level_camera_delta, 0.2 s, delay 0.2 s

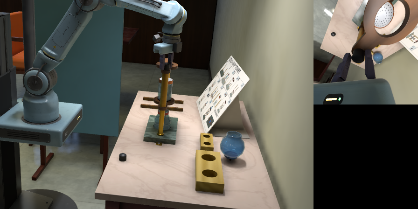R 76 387 1504, 0 100 0, 66 0 75, 36. Camera 702, 3 35 94, 100 -7 0

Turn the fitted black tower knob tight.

R487499504500400500500
